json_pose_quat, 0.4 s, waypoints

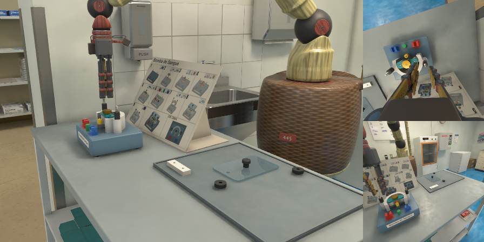R 575 -523 175, 0 0 -100, -55 -83 0, 30. Camera 1337 393 401, -76 -58 -28, -61 79 0
{"arm": {"position": [0.575, -0.523, 0.175], "rotation": [0.001, 0.958, -0.287, 0.003], "gripper": 0.030}}

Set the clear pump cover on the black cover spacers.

{"arm": {"position": [0.568, -0.435, 0.186], "rotation": [0.002, 0.921, -0.390, 0.002], "gripper": 0.042}}
